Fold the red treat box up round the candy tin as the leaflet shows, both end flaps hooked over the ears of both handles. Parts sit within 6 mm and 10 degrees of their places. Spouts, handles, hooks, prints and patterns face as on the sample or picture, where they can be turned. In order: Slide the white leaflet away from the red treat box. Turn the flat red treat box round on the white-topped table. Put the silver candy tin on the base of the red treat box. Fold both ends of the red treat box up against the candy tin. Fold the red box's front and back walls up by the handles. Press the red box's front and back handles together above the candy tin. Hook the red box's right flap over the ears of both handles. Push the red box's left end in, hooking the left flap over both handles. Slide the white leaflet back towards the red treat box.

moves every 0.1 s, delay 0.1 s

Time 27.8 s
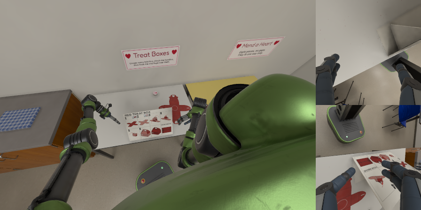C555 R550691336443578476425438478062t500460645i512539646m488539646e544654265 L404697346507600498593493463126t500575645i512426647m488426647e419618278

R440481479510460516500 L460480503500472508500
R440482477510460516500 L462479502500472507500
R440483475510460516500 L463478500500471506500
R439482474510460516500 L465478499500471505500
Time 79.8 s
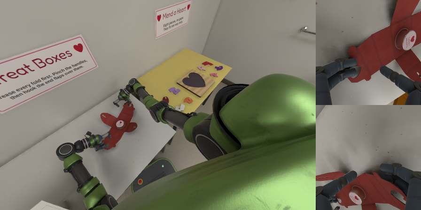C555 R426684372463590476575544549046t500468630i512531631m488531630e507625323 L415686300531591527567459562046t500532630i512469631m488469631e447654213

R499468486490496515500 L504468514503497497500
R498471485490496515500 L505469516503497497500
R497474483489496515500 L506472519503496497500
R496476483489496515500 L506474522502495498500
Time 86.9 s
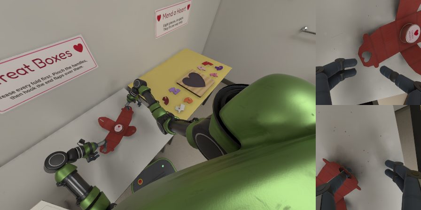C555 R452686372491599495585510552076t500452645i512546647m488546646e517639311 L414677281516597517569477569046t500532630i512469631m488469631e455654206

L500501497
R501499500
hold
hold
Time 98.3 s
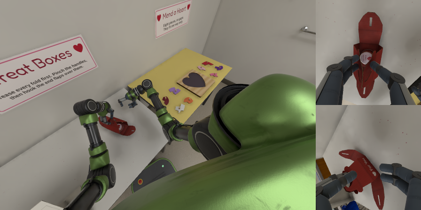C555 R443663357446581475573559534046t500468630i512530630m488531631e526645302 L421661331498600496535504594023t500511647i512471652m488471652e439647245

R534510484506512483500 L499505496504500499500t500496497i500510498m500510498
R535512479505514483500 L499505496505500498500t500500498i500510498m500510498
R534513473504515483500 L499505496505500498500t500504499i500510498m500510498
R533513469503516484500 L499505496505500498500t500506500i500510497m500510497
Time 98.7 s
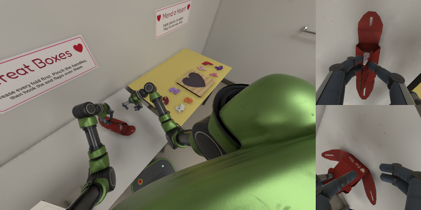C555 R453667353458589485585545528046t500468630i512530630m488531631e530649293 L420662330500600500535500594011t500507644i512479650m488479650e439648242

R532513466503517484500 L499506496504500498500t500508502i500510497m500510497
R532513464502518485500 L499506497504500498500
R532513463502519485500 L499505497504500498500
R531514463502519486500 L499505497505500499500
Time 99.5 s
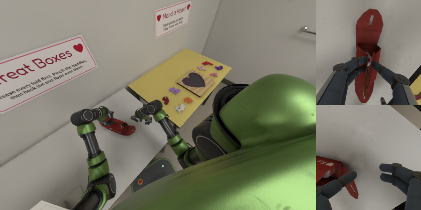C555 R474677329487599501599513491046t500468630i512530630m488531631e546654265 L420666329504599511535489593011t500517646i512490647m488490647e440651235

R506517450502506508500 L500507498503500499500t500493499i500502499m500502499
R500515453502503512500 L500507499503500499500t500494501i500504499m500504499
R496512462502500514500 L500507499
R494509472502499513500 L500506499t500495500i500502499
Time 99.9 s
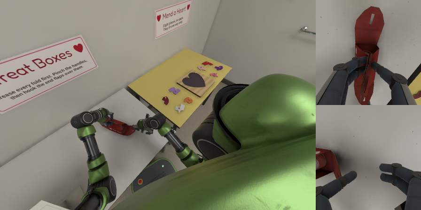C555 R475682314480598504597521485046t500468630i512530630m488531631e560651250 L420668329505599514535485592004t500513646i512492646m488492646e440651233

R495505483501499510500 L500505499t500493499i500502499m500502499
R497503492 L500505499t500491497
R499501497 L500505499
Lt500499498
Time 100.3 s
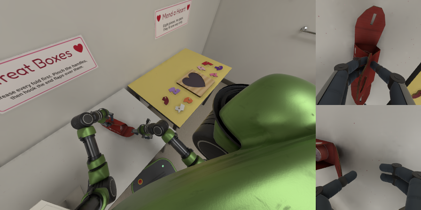C555 R474684309470595505594530486046t500468630i512530630m488531631e568648244 L419668329506599515535484592002t500512647i512493646m488492646e440651232

Lt500501498
hold
Lt500498498
Lt500495497i500502499
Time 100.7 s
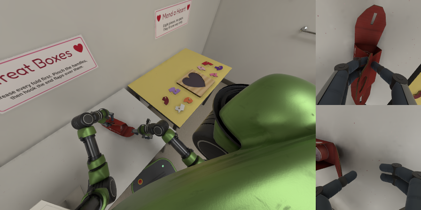C555 R474684309469595505594531486046t500468630i512530630m488531631e568648243 L420669329506599515535484592004t500514646i512494646m488493646e440652232

Rt500500499 Lt500492497
hold
hold
hold
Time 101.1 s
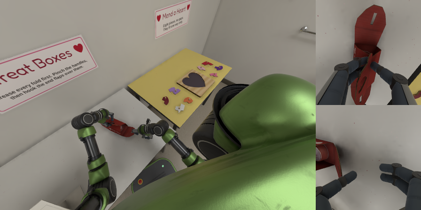C555 R474684309469595505594531486046t500468629i512530630m488531631e568648243 L420669329506599515535484592002t500512645i512494645m488492646e440652232

R490497500501501506500 L500502499497499501500t500497501
R481493500502502512500t500500501 L500502499495499502500t500496501
R473491500503503517500 L500503500491500504500
R471491501504503519500 L501504500488500505500t500495500m500503499
R470490501504503521500t500498501 L501505500486500505500t500494500
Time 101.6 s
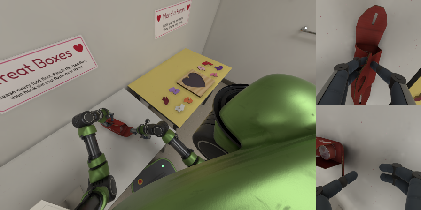C555 R470682309462592506591538485044t500469629i512530630m488531631e569648243 L419669329504599512535487593002t500512646i512494646m488492646e440651234

R471488502504503522500 L501506500485500505500t500493498
R473488504504503523500 L501506500485500505500
R475488507505502523500 L501506500485500506500
R475490509505501523500t500501500 L501505500487500505500
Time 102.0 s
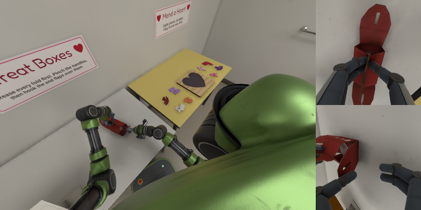C555 R459678310440579512578561485046t500468630i512530630m488531631e571647244 L419670329498600496535505593002t500510646i512491647m488489647e439649241

R476492510505501522500 L501504500489500504500
R482494508503501517500
L501502499
R496497502501500504500
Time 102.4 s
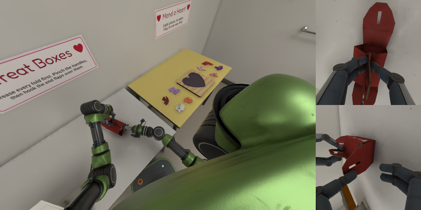C555 R451676312425564516563577487045t500468630i512530630m488531631e570648245 L419671329494599484535517592002t500509646i512491647m488489647e439647246

R499499500
hold
hold
L501501499501499500500
L501500499503500499500
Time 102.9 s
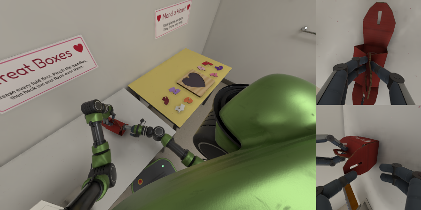C555 R450675313421559517558580488045t500468630i512530630m488531631e569648246 L419671329493598483535519592002t500508646i512491647m488489647e439647246

L501500499506500498500
L501499499508500497500t500503500
L501499499510500496500t500506500
L500498499510500496500t500504499
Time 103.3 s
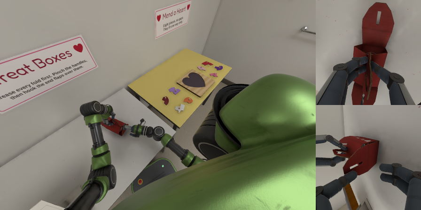C555 R450675313421559517558580488045t500468630i512530630m488531631e569648246 L420671329495599488535513593001t500509646i512492646m488490647e439648244

L500498499509500496500t500504499m500502499
L500498499507500497500t500501499i500503499m500502499
Lt500499500
hold
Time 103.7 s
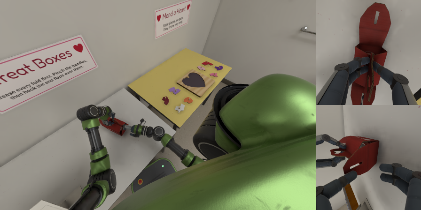C555 R450675313421559517558580488045t500468630i512530630m488531631e569648246 L420670329499600498535502594002t500514645i512495645m488494645e439649240

hold
Lt500496501
Lt500495501
hold
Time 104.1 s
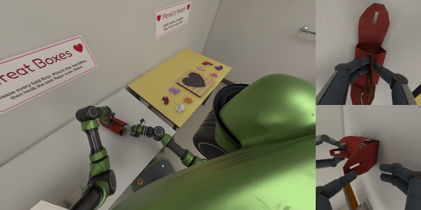C555 R450675313421559517558580488045t500468630i512530630m488531631e569648246 L420670330500600500535500594002t500514645i512496645m488494645e439649239

Lt500494500
Lt500494499
Lt500493497
hold
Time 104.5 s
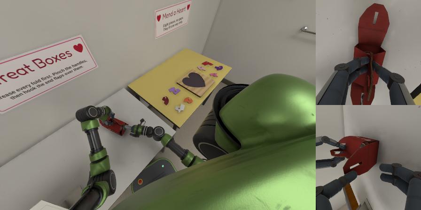C555 R450675313421559517558580488045t500468630i512530630m488531631e569648246 L420670330500600500535500594000t500511647i512494646m488493646e439649239

hold
R498499500501500502500 L500501498501500500500t500501499
R496499501501501504500 L500501498502500500500t500502498
R492499501501501506500 L500501497503500499500t500504499
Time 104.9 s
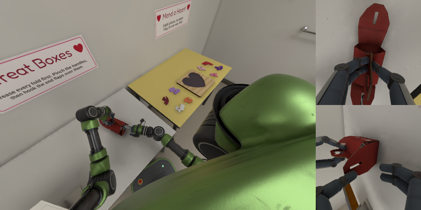C555 R450675313421559517558580488045t500468630i512530630m488531631e569648246 L420670330500600500535500594000t500510646i512494646m488492646e439649239

R490498502501501507500 L500501497503500499500t500502498m500501500
R490499502502500507500 L499500497503500499500t500499499i500501500
R492498502502500506500 L500500497503500499500t500495499i500499500
R495499501 L500501498
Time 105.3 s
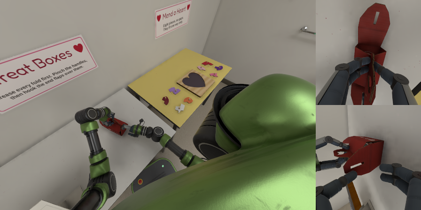C555 R447674314417553518552585489045t500468630i512530630m488531631e568649247 L420670329501600503535497593002t500514645i512496645m488495645e440650237

hold
R499500500500501501500 Lt500496501i500502499
Lt500496501i500504498
Lt500496501i500505498
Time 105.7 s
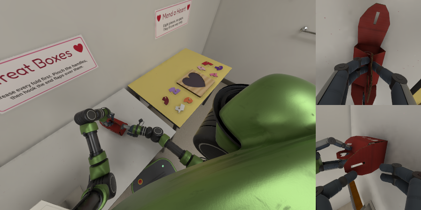C555 R445674315416550519549586490045t500468630i512530630m488531631e567649248 L419670329502600505535495593001t500512645i512495645m488493645e440650236

Lt500495500m500502499
Lt500495499
Lt500495497
hold
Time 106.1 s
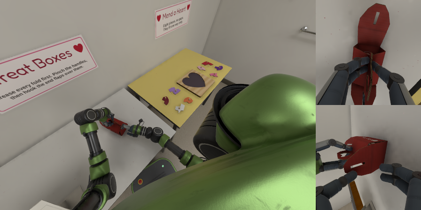C555 R445674315416550519549587489045t500468630i512530630m488531631e567649248 L419670329502600505535495593000t500510647i512495645m488492646e440650236

R496499500501499502500
R489499503502499506500 L500500499t500500498
R484499506502499509500
R482500507502500510500 Lt500500498m500501500
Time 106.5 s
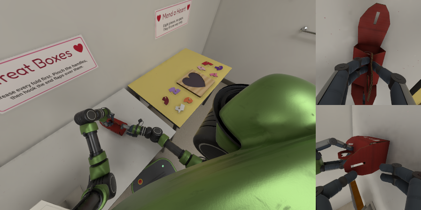C555 R443674315414547519546588490045t500468630i512530630m488531631e567650249 L419671329502600505535495593000t500512646i512496645m488494645e440650236

R484499507502500509500 Lt500497498i500503499
R487500505 L501499499t500495498m500499501
R489499504501500504500 Lt500493499
R492500503
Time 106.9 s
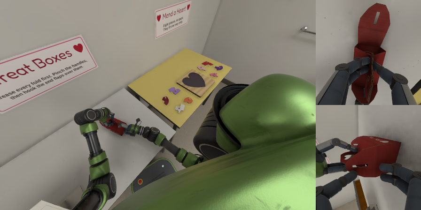C555 R438674318410539520538592492045t500468630i512530630m488531631e562651253 L419670329502600505535495593000t500513645i512497645m488494645e440650236

R494500502500500502500t500499500
L500500499t500498500
Lt500498500
Rt500498500i500501501 Lt500497500m500501500
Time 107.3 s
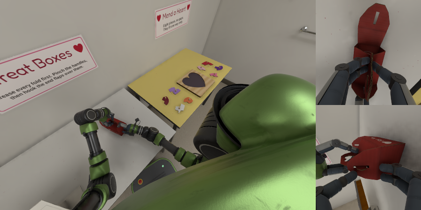C555 R437674318409537520536593492045t500469629i512530630m488531631e561652254 L419670329502600505535495593000t500512646i512496645m488493646e440650236

Lt500496499
Lt500495498m500503499
Lt500494497m500504498
hold
Ri500502501 Lt500510500i500488502m500488501
L501499499t500516498i500473501m500475500
L500496500501500500500t500504495i500483499m500485499
Rt500501500i500500501 L495492503504502499500t500493493i500495497m500497497
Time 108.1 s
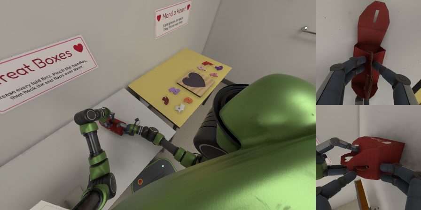C555 R436674318409537520536593492047t500467629i512531631m488531631e561652255 L419670329502600505535495593016t500518645i512486646m488484646e440650236

Ri500499500 L489489506507506497500t500520498i500482496m500483496
L477486511511510495500t500516488i500490486m500490486
L466484516514513493500t500509491i500499487m500499487
L457487519516515491500t500502490i500499490m500499490
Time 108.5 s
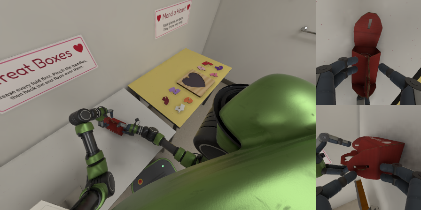C555 R436674318409537520536593492046t500468629i512531631m488531631e560652255 L417668331505599510540489591045t500531640i512469641m488469641e438650237

L452492520516515491500t500500496
L449503518515515491500i500496499
L448513515513514492500
L450524513511513493500
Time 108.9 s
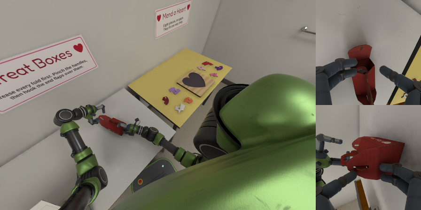C555 R436674318409537520536593492046t500468629i512531631m488531631e561652255 L403665337517595525552470580045t500532630i512469631m488469631e429647242

L455531511510511493500
L466536509509509494500
L477537506507507495500
L489528503505505497500
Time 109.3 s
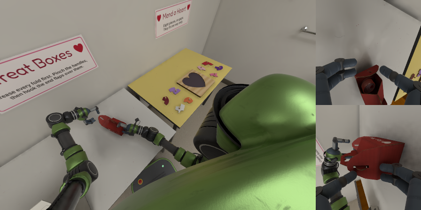C555 R437674318409537520536593492046t500468629i512531631m488531631e561652254 L388674342529590533559456568046t500532630i512469631m488469631e418641247

L496516501
hold
L501501499500500500500
hold
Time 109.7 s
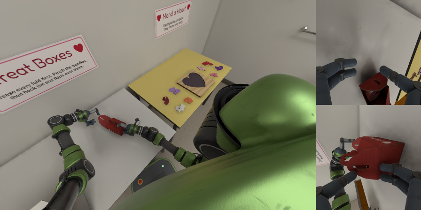C555 R437674318409537520536593492046t500468629i512531631m488531631e561652254 L385681343533587535561452563046t500532630i512469631m488469631e414639248

hold
L508499497503502497500
L516498494506505494500
L522496491509507491500
L525494490509509490500
